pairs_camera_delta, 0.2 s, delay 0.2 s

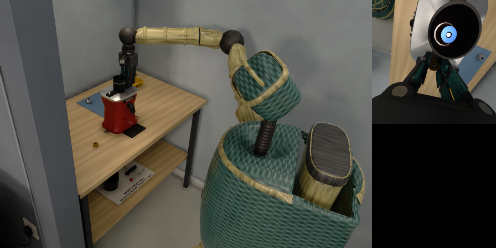R -289 -219 1589, -10 81 57, -85 -37 37, 22. Base. Camera 991, 10 -81 -57

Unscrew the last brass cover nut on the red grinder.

position x=+1 y=+1 z=+0 rotation rx=+4.5 ry=-39.8 rz=-28.2 grip=-8 | base forward=+0 left=+0 turn_left=+0.0
